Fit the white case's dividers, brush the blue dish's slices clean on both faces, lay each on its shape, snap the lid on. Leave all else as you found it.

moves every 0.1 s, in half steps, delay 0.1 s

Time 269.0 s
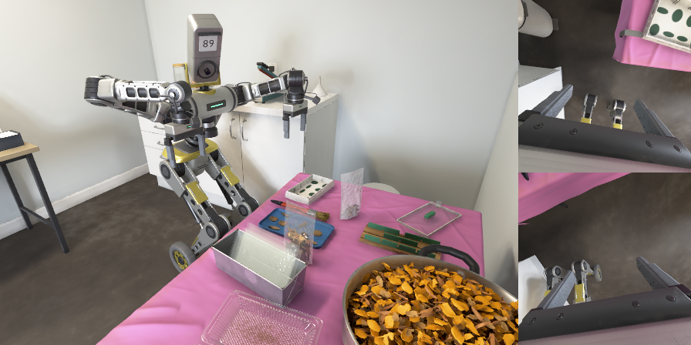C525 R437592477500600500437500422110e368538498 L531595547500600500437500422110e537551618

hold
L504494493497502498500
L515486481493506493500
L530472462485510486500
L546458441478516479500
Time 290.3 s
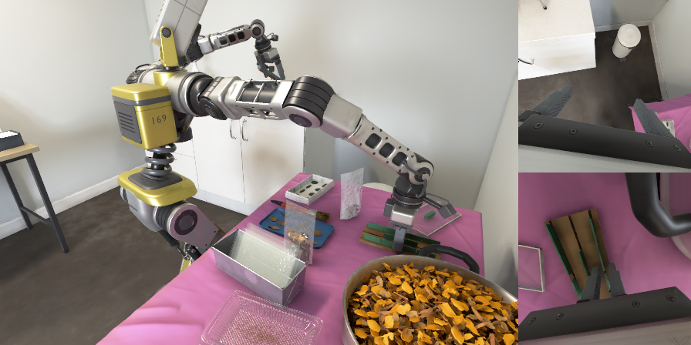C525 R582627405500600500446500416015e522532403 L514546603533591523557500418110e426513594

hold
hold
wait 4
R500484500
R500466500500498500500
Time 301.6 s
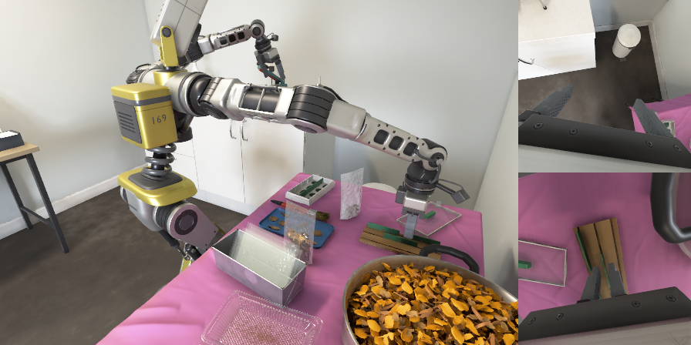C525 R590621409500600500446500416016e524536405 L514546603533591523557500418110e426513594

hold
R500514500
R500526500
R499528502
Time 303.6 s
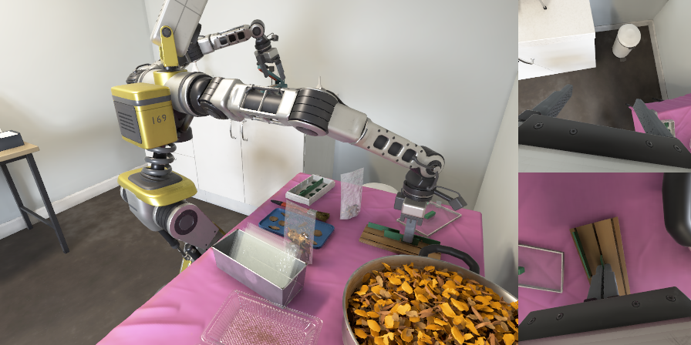C525 R589622409500600500447500415002e523536405 L514546603533591523557500418110e426513594

R454434489510464514500
R434428491513450516500e459462468
R424428503516444515500
R418432516518442517500
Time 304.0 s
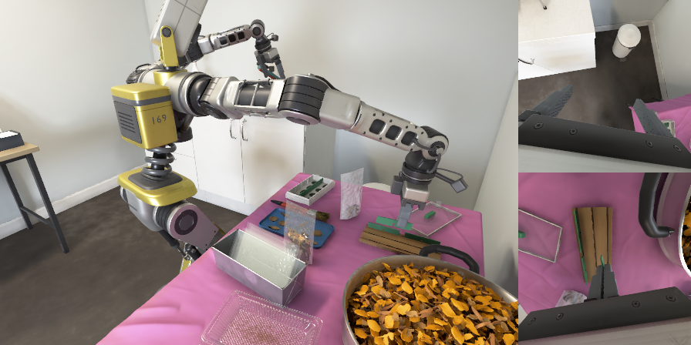C525 R578607407490599507475504403002e514527398 L514546603533591523557500418110e426513594

R417438532518440517500
R415446545517440514500
R419454557518438512500
R421462566521438511500
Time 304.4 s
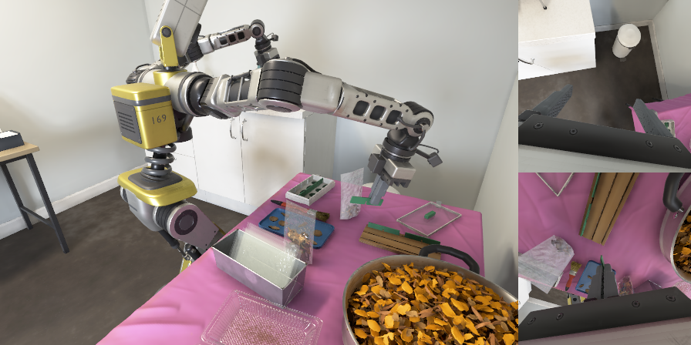C525 R560594415475596511518516403002e505521394 L514546603533591523557500418110e426513594

R426470573519438510500
R431478579521436509500
R435486584521436509500
R440494588522436507500
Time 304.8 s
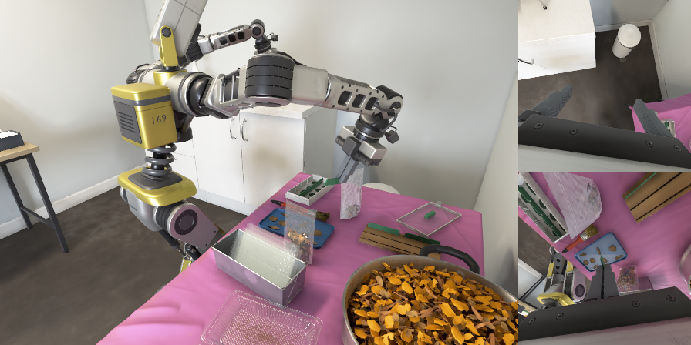C525 R544588431463592511559532426002e503520393 L514546603533591523557500418110e426513594

R446500589520436506500
R452506591518436505500
R460514594518436505500
R466522592518436505500
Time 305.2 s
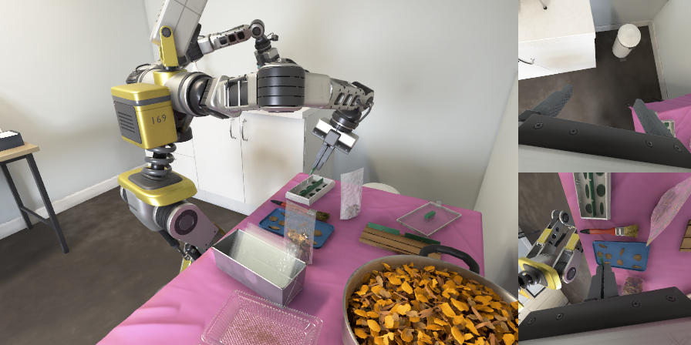C525 R533589451456590503585543468002e512527397 L514546603533591523557501418110e426513594

R476530592517436504500
R484538590518438502500
R495548588515438503500
R506554583513436502500
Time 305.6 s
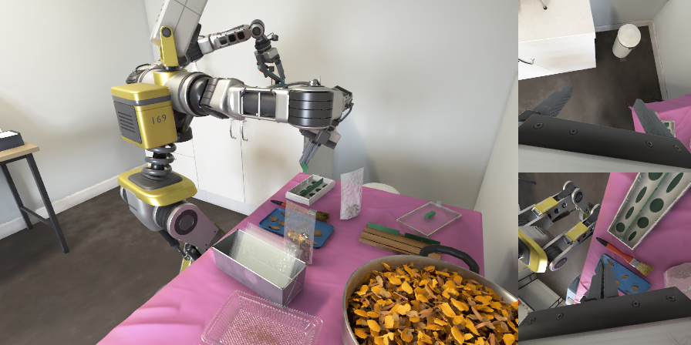C525 R528596471454588492587547518002e529541411 L514546603533591523557501418110e426513594

R517562576513436502500e554564593
R528566566511438502500e541558591
R535564552509444501500e527552582
R535558537506454502500e516538563
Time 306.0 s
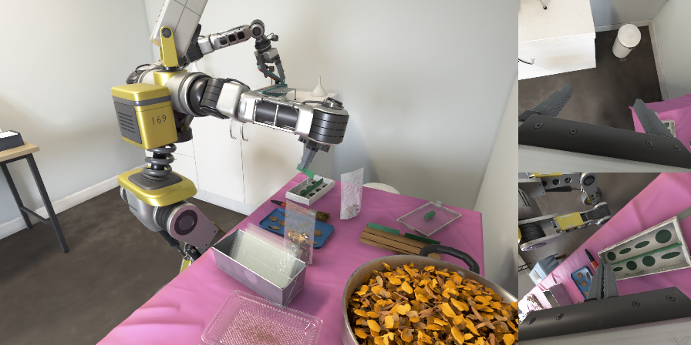C525 R532609487459589479567545559002e538555431 L514545603533591523557501418110e426513594

R525546521503472499500
R512532508501488498500
R504518501501496498500
hold
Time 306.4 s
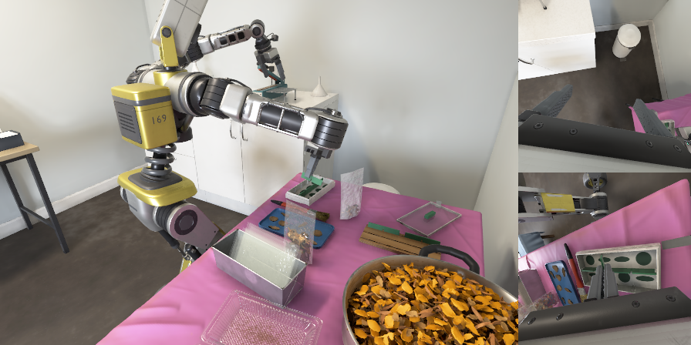C525 R537619491463589473554544572002e539558437 L514546603533591523557500418110e426513594

hold
hold
R498506499
R499510497
R499510497
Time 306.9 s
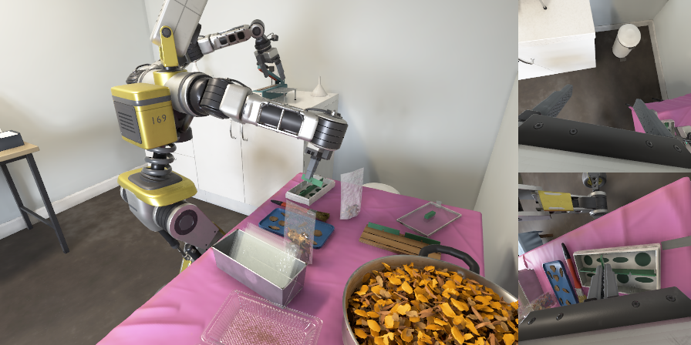C525 R537620491464589473554544572002e539559437 L514546603533591523557500418110e426513594

R501508498
hold
R501502498498500496500
R501504498494500494500
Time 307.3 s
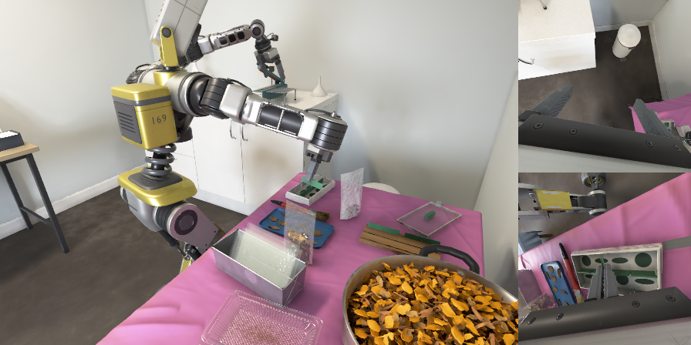C525 R537621491464589473554544572002e539559437 L514546603533591523557500418110e426513594

R501506498492500490500
R502508501490500489500
R500508500492500490500
R500510500
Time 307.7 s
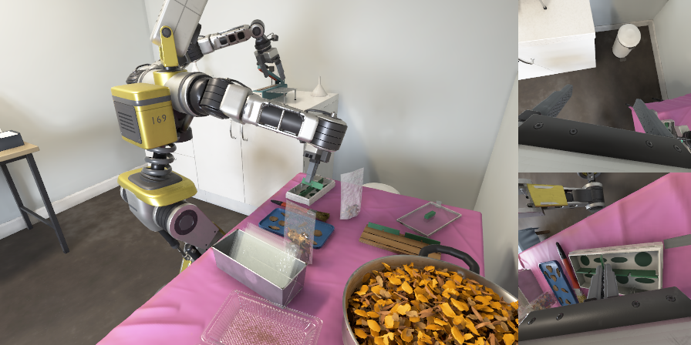C525 R537622490470590468558544569002e540560439 L514546603533591523557500418110e426513594

R500512500498500499500
hold
R502506501
R503506502
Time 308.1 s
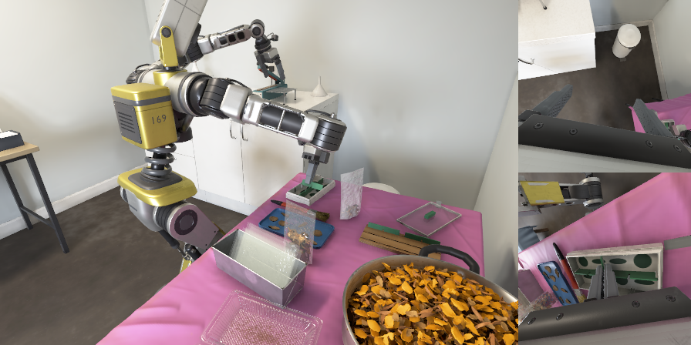C525 R537624490471590466558544568002e540560440 L514546603533591523557500418110e426513594

R505506503
R504506505505500496500
R503506502510500492500
R500506500519500486500
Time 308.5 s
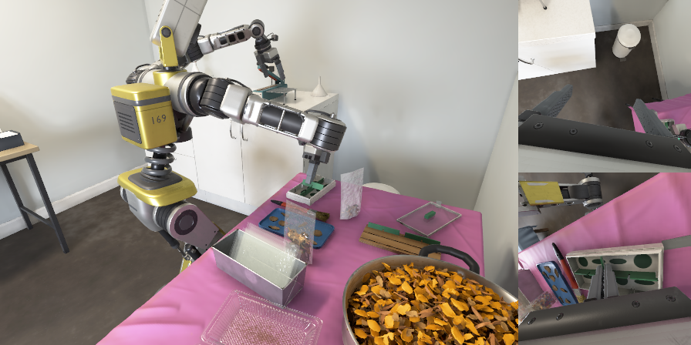C525 R538624491473591468559542569002e539560439 L514546603533591523557500418110e426513594

R499506497526500479500
R498506496527500477500
R498504496527500477500
R498504496527500477500
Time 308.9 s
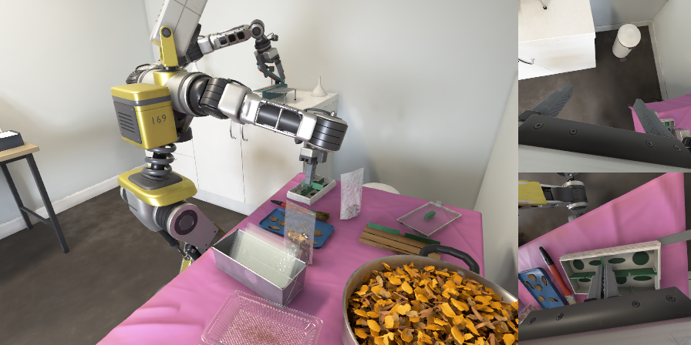C525 R538624491488598485564519575002e537555427 L514546603533591523557500418110e426513594

R498504496526500479500
R498504496515500488500
hold
R498504499
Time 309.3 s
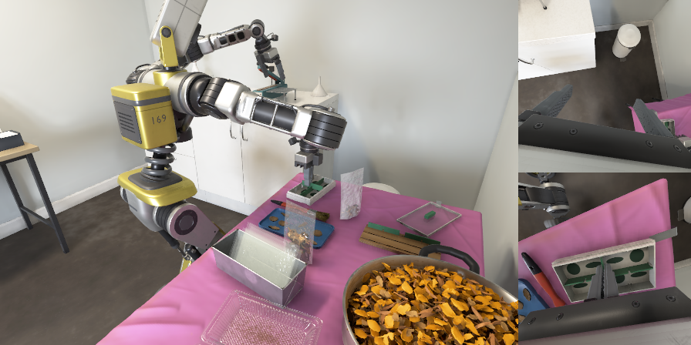C525 R537624490500600500565500576002e534552421 L514545603533591523557500418110e426513594

hold
R498504499502500501500
hold
hold
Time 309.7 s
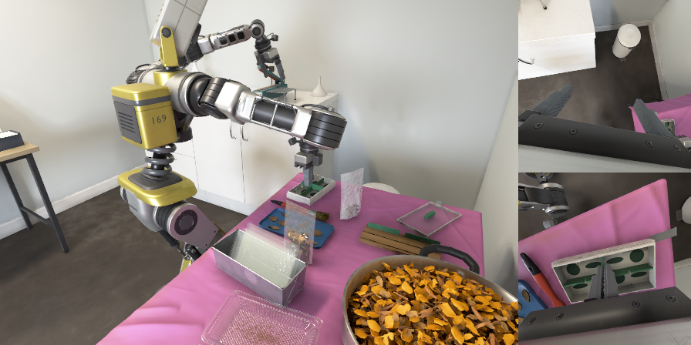C525 R537625490501600501565499576002e534552420 L514546603533591523557500418110e426513594

R498510499
R498518499
R498522499
R498520499
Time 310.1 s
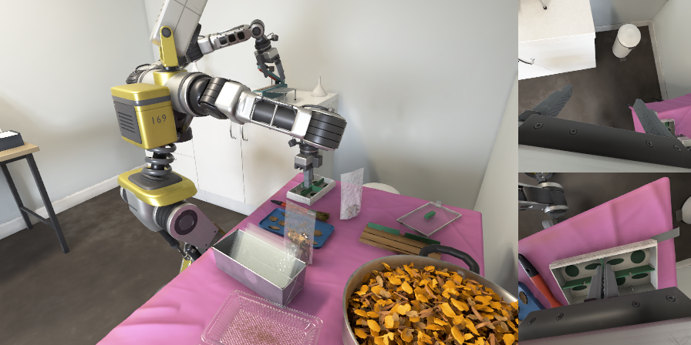C525 R537627490501600501565499576002e534553421 L514546603533591523557500418110e426513594

R498514499
hold
hold
R498506499499500502511
R498500499
